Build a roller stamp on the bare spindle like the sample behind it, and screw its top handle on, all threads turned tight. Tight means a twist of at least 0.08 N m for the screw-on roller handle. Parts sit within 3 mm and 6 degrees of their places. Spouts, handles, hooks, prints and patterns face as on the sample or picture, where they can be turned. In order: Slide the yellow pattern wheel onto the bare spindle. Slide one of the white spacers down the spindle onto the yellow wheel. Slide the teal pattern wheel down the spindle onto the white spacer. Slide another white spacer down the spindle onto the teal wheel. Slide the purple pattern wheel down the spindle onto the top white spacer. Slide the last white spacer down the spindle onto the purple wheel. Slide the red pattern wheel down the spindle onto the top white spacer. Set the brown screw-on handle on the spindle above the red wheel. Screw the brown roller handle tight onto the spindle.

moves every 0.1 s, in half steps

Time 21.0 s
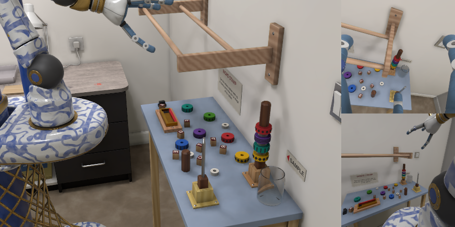C527 R493564522593533513508518402142t500418647i571541647m429541647e368535561

hold
B500498500
B500491500
B500483500
B499474500
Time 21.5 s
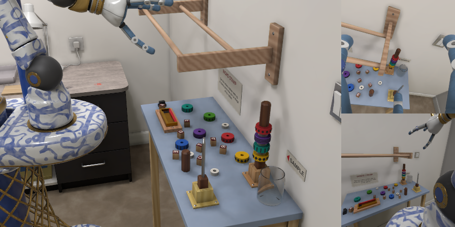C527 R492564517593533513508518402142t500418647i571541647m429541647e368535557

B499466500
B499460501
B500456501
B499451500
B499449500
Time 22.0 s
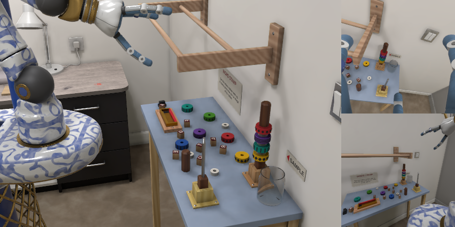C527 R491564494593533513508518402142t500418647i571541647m429541647e367535535

B499448501
B499447501
B499449500
B499452500
B499457500
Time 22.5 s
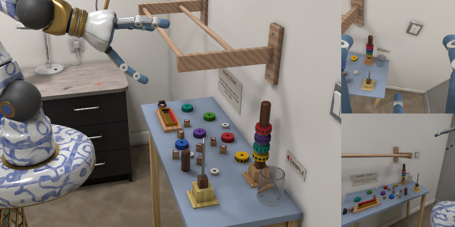C527 R490564467593533514508518402142t500418647i571541647m429541647e365535507

B500463501
B500470501
B500478500
B499487500
hold
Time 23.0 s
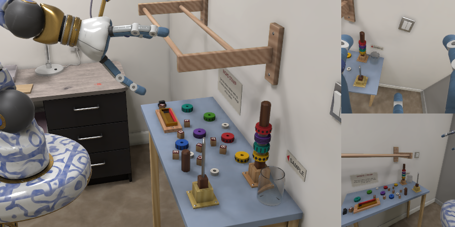C527 R489564454593533514508518402142t500418647i571541647m429541647e364535492

hold
hold
hold
hold
hold
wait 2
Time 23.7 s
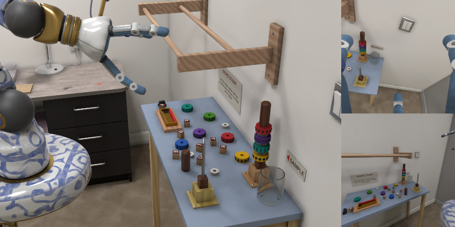C527 R489564454593533514508518402142t500418647i571541647m429541647e364535492

R506504502496498502500
R527524514479490509500
R560554532457478517500
R587580552439466520500e584470476
R594596566430456521500e600472477
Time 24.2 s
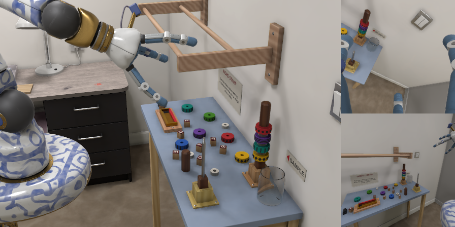C527 R500575461587547516523491403142t500418647i571541647m429541647e375531488

R583592572435452518500e596480476
R558570560451458511500e573490483
R530540536472476504500
R509514515490490501500
hold
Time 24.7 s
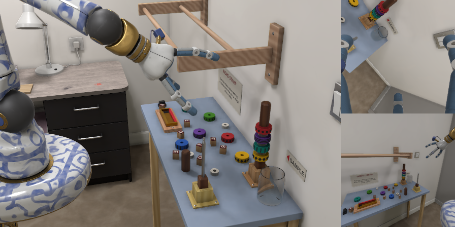C527 R513592474576562519551461424142t500418647i571541647m429541647e392528485

hold
hold
R511516511496500502500t500504500i496498500m504498500
R522536524492498505500t500510500i492495500m508495500
R532556534489496511500t500512500i490494500m510494500
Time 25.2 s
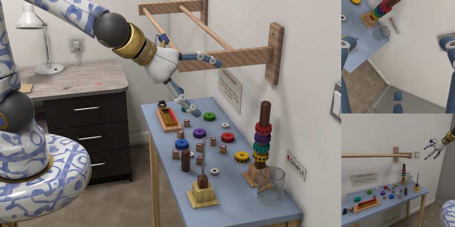C527 R517597477574565518553459426133t500425647i565537647m436537647e395528484

R537568541487494513500t500510500i491495500m509495500
R543576543487492511500t500507500i491495500m509495500
R543578543487492511500t500505500i491495500m509495500
R541578541489490511500t500505500i491495500m509495500
R543580541491488507500t500506500i491495500m509495500
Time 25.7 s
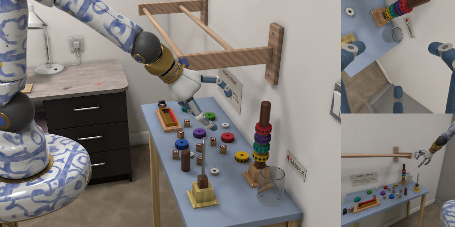C527 R528619489565575515564458436104t500437647i551529647m449529647e415530481

R543580545494486506500t500507500i491495500m509495500
R539578547496486504500t500508500i491495500m509495500
R536574555498484504500t500508500i490494500m510494500
R534568560500484502500t500508500i496497500m504497500
R530562568502484500500t500508500i496497500m504497500
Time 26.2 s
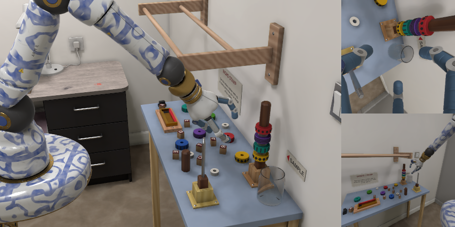C527 R538639504559578522574459447078t500449647i539522647m461522647e437538479

R525558574504484498500t500508500i496498500m503498500
R521554578508484497500t500500499i498499499m502499499
R521554582510484495500t500509498i486492497m514492497
R527556576513484493500t500503500i499500500m501500500
R533562570516484493500t500504500
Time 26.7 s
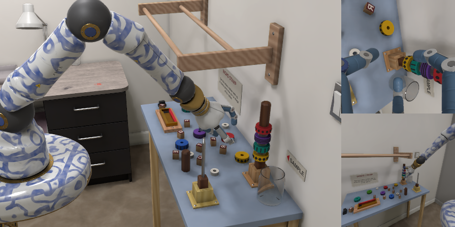C527 R545655526557573537580460455061t500458646i532518646m468518646e456552472

R540566563519486491500i505503501m495503501
R542566555521488489500t500501500
R541566547519488489500
R539566539515490491500
R530554528
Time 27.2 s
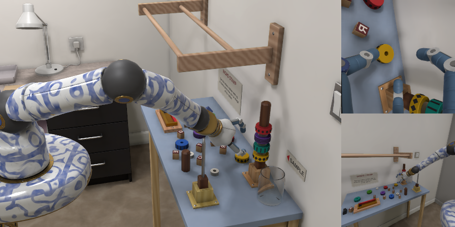C527 R556673539558563552582461457066t500459646i535520647m464520647e474583459

R519536517504498496500
R510518507
hold
hold
hold
R503510508
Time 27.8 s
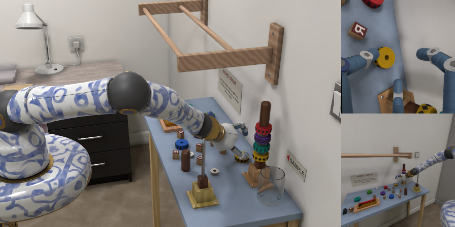C527 R558677541558561553581460457066t500459646i535520647m464520647e476591459

R507522516
R511526519
R513524517
R515524515
R515520513
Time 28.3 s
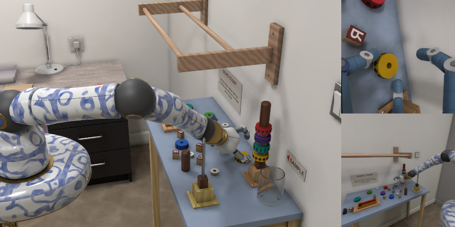C527 R561683546558561554581461457066t500459646i535520647m464520647e479597464

R510510507
hold
hold
hold
R500502500
R500504500
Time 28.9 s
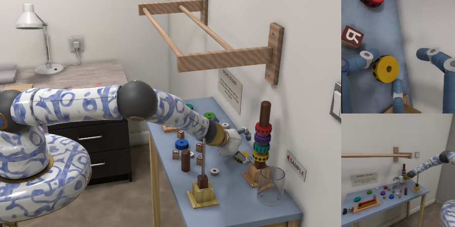C527 R562685546558561554581460457066t500459646i535520647m464520647e480599465

R500506500
R500508500
R498508500
R498506500
R500506500
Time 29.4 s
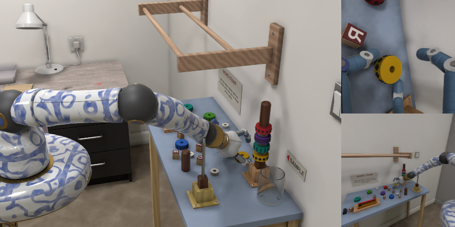C527 R562687546558561554581460457066t500459646i535520647m464520647e480601465

R500508500
R500510502
R500508500
R500498500
Rt500498501
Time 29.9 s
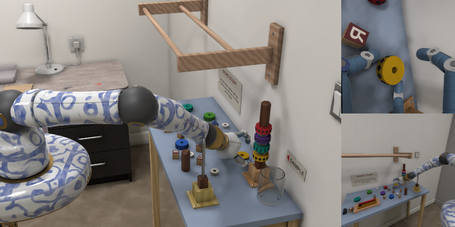C527 R562688546558561554581461457065t500460646i535520647m465521647e480602465

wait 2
R500500500
hold
Rt500505500i496497500m504497500
Rt500511500i491495500m509495500
Rt500509500i493496500m507496500
Rt500504499i495497499m505497499
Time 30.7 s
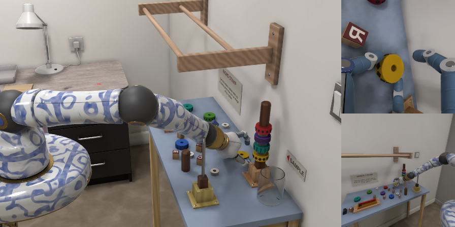C527 R562688546558561554581460457053t500466647i529517647m469519647e480601465

Rt500505498i494496498m508494497
hold
R500492498t500508498i493496498m509493497
R498474498m508492498
R490458493496502500500i497499499m507492498
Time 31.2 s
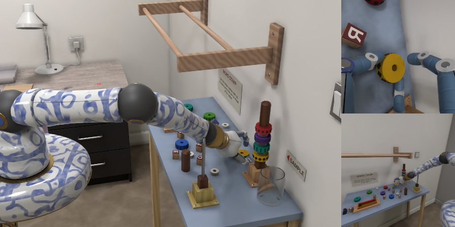C527 R562685546558561554581460457045t500466646i521512644m472519646e480599465

R483448487492504497500m506491498
R471440478490506497500
R460432465486510495500
R453426455484512495500
R453426449484512495500
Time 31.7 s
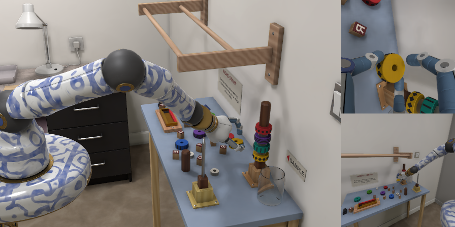C527 R553669539564564543576453456044t500466646i520512644m472519646e472576465

R460428445484510497500m506490497
R466428438488508497500
R472430434492508497500
R477430430496508498500
R479432430
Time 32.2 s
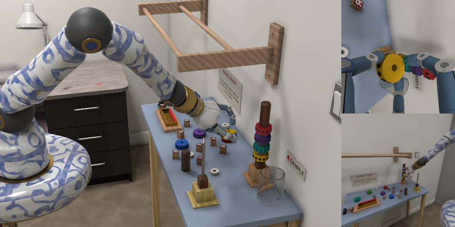C527 R544649521569565531571446454045t500466647i520512644m471518646e455553463

R477434428504502502500
R473436426508500503500
R469442424512498503500
R467446420514496503500
R465450418516494505500
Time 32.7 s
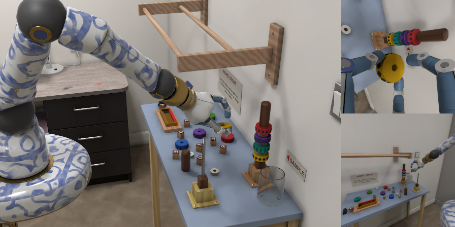C527 R536633501568564536572451451045t500466647i520512644m471518646e435545448

R467458424518494505500m506490497
R470468432516494503500
R477484448514496503500
R486502469
R493512485504498500500
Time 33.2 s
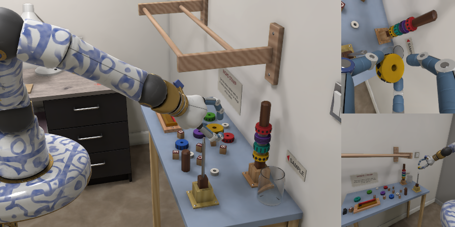C527 R529627486564561546575460448045t500466647i520512644m471518646e422548433

R498508496
hold
hold
R493502514
R484504525502500500500
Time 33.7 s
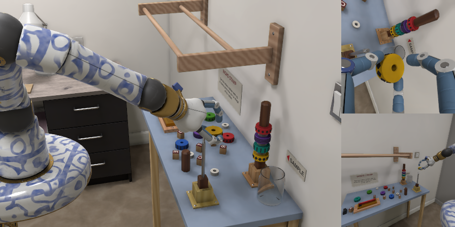C527 R528628486564561547576460448045t500466647i520512644m471518646e422549432

R480506531504500500500
R480510531504500500500
R484516527504500500500
R489518519
R493512510
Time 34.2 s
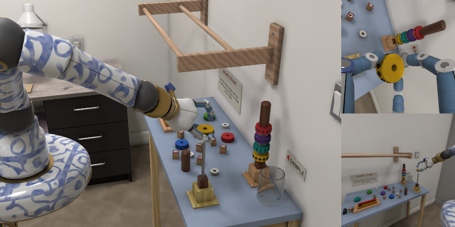C527 R523632494564559549576462447045t500466647i520512644m471517646e423551430

hold
hold
hold
hold
R500502500500498498500
R500504500
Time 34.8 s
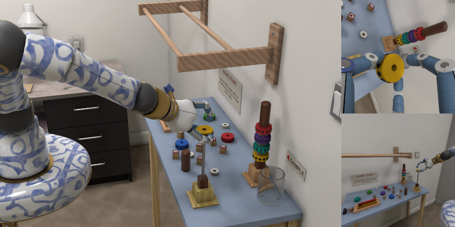C527 R523632494564559549576462447045t500466647i520512644m471517646e423552429

R500508498
R498510500
R500510500
R500508500
R500510500
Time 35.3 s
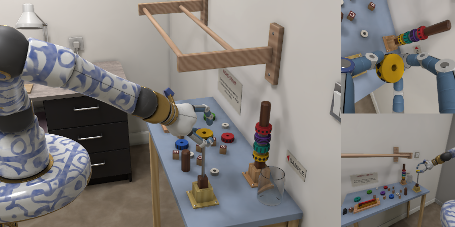C527 R523635494564559549576461447045t500466647i520512644m471517646e424554427

R500510500
R500510500
R500510500
R500510500
R500510500
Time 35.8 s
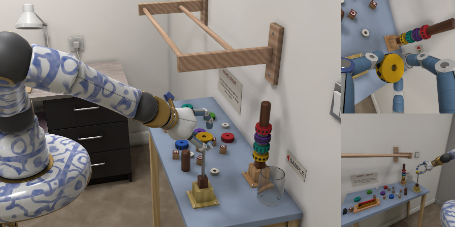C527 R523638494564559549576461447045t500466647i520512644m471517646e426557425

R500510500
R500506500
R500502500
hold
hold
R500512500
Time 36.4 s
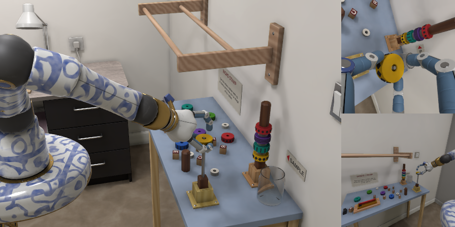C527 R523640494564559549576461447045t500466647i520512644m471517646e426558425

R500522500
R500522500498502502500
R500516500496502506500
R502512502491500509500m506490498
R502510502489500513500
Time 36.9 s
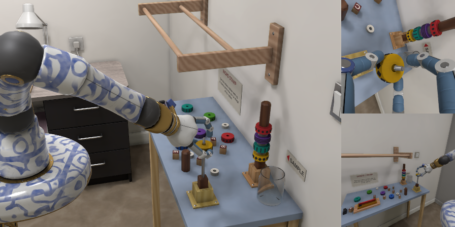C527 R523645494561564546577463449045t500466647i520512644m470517647e430557427

R504508504487500519500
R504508502484500523500
R506510504480500525500
R506512504478500527500e531450638
R508510505478502529500e531466634
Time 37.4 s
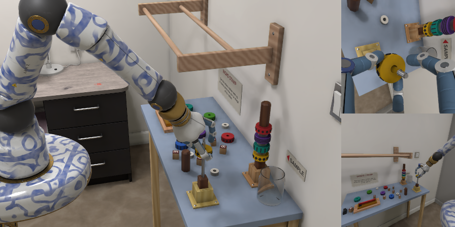C527 R524648495545582535585473454045t500466647i520512644m470517647e437543455

R508508505476502530500e530484614
R506512504476502530500e534500590
R506516502476500530500
R506520502474500530500
R506520502474502530500
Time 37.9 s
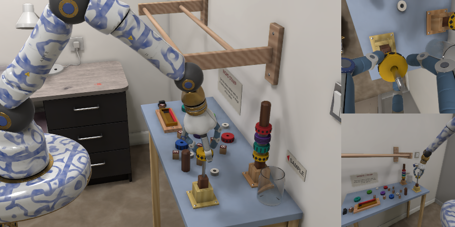C527 R525652495520597515590488458044t500467646i520512644m470516647e446543478

R506520504476502530500
R504522504476500532500
R504522504476500530500
R506522504476500530500m507493497
R504520502478500531500
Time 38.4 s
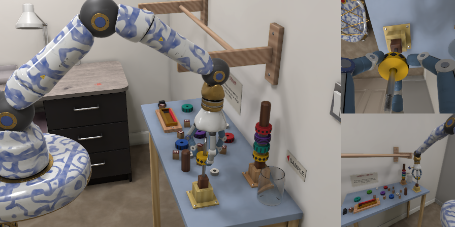C527 R526657496490599493591506458044t500467646i521512644m470515647e459555489

R504520502478500529500
R504518504480500525500
R502516502485500521500
R502516502487500517500
R502518502491500513500m508494497
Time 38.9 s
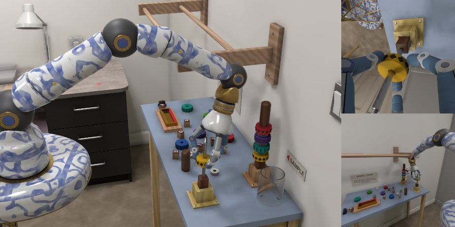C527 R526660496472594479588517456044t500467646i521512644m470515646e470570496

R502526500495500508500
R502534498
R502538500500502500500
R500538500m509495498
R502532500
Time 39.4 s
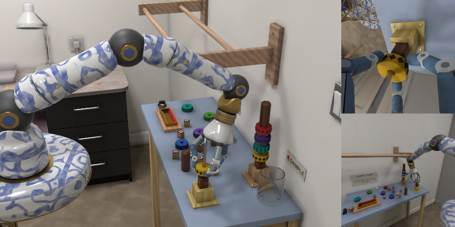C527 R525669496468592476587519455045t500467646i521512644m470515646e473577498

R502526500
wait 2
R502504500
Ri499499500m509496497
R502504500502500498500t500505499i500499500m507497498
Rt500502500m502499500
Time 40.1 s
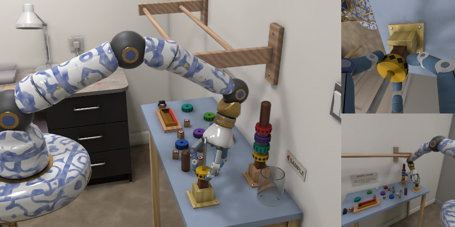C527 R526671496468592477587519455045t500466647i521512644m470515646e474578498

R502504500t500499500i500501500m499500500
Rt500499500i501501500m499501500
R500500500t500498500i502502500m499501500
Rt500498500i503502500m498501500
R500496500t500495500i508504501m496503500
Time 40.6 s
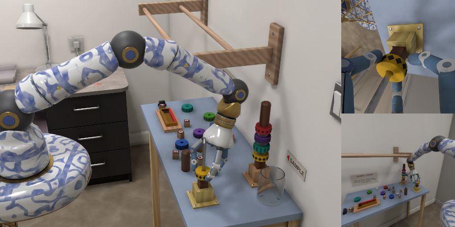C527 R526672496468592477587519455051t500463647i523514644m467517647e474578498

R500488498i510506502m496503500
R500480498i510505502m498503500
R500484500
Ri504502501
hold
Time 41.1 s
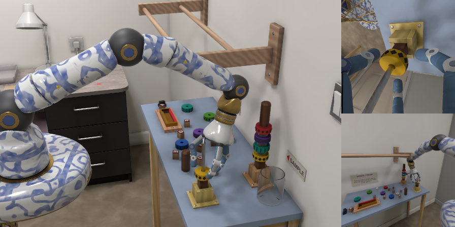C527 R526669496469592477587519455064t500460647i534519646m465520647e473576498

hold
hold
hold
hold
hold
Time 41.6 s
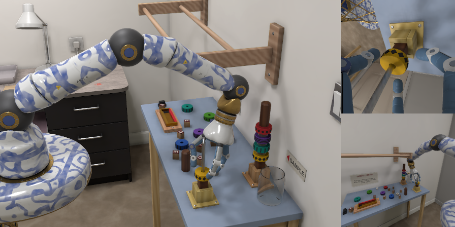C527 R526669496469592477587519455065t500460647i535520647m465520647e473576498

R500508502
R502514504
R504516506
R504514506
R502510502
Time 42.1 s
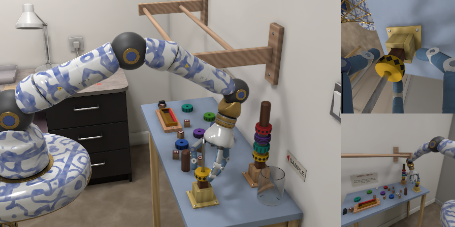C527 R526672497468592477587519455065t500460647i535520647m465520647e474579498

hold
R500500500
hold
Rt500503500i497499500m503499500
Rt500509500i493496500m508496500
Rt500503500i498499500m502499500
Rt500505499i494496499m507496499
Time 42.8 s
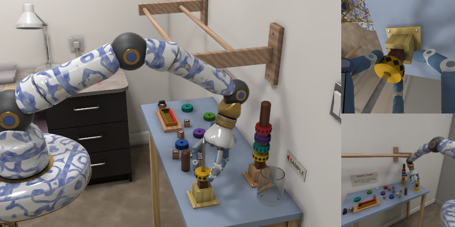C527 R526672497469592477587519455056t500464647i531518647m468519647e474579498

Rt500505498i494496498m508495497
Rt500507498i493496498m509494497
R500498500500498500500i495497499
R500498502500490500500
R498500504500482500500m506493499
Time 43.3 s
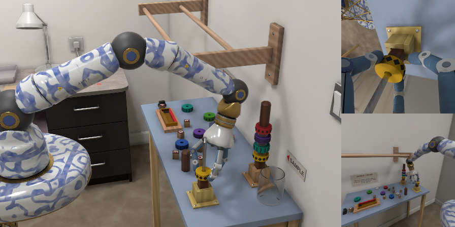C527 R526672497470592476589519459048t500466646i523513645m471519646e474579499

R498500504500476500500
R498498504500476500500
R498498504500486500500
hold
R500500500
hold
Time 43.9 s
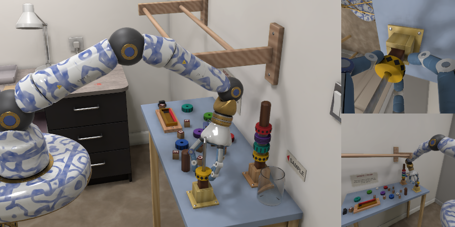C527 R526672498473592472594519471048t500466646i523513645m470519647e473576500

Rt500504499m505494498
Rt500501500m502498500
Rt500499500m499500500
Rt500499500i501501500m499501500
Rt500498500i502501500m498501500
Rt500498500i503502500m498501500
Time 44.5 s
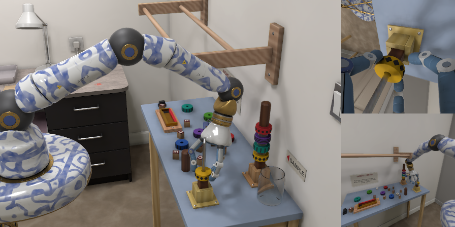C527 R526672498473592472594519471052t500463647i524514645m468520647e473577500

Rt500495500i507504501m496502500
Ri509505501m497501499
Rt500498500i508505501m498500499
Ri506503501
Ri503502501
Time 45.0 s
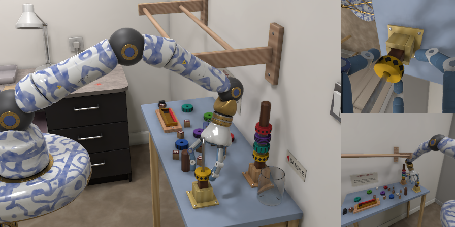C527 R526672498473592472594519471065t500460647i534520647m465521646e473577500

hold
R500498500i501501500
R500486500
R500476500
hold
R500494500
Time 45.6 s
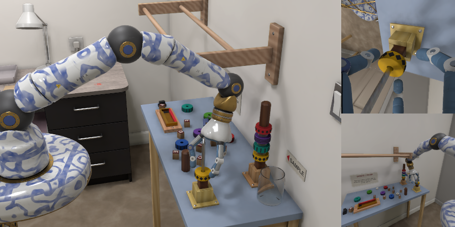C527 R526669498473592472594519471065t500460647i535520646m465521646e472575500

hold
hold
R500484498t500503500i498499500m502499500
R500462498t500508500i493496500m507496500
R498436500t500502500i499499500m501499500
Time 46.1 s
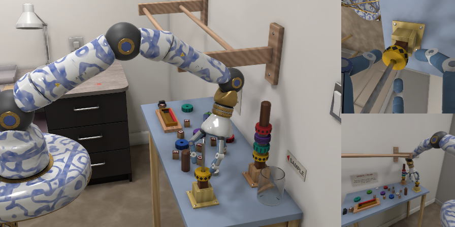C527 R526663497473592472594519471057t500465647i532518646m468519646e471573500

R500418502500500498500t500505499i493496499m507496499
R500412502502500496500t500502500i498499500m502499500
R500414500502500494500t500505500i496498500m504498500
R500432502503498492500t500504501i497498501m503498501
R502452504505498488500t500501500i499500500m501499500
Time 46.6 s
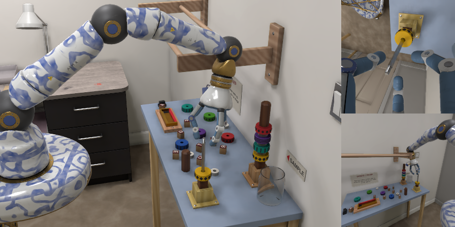C527 R526642498479594474595513473047t500470647i527516647m472516647e464561498

R502470504507500484500t500506498i492495497m508495497
R502482506509500481500t500501500i499499500m502499500
R503496508512498475500t500505499i495497499m505497499
R503508510514496471500t500498501i502501501m498501501
R503516512516496469500
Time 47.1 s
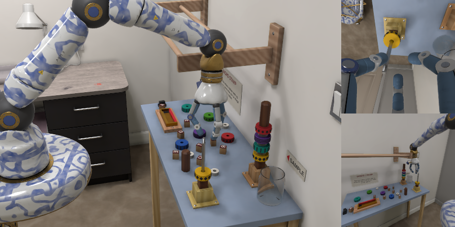C527 R528641501502599484597494475039t500472646i524514646m476514646e454550495

R503522514516498467500m498501501
R505528516516498467500
R505530518516498469500
R504532524518498469500
R502532530520496469500
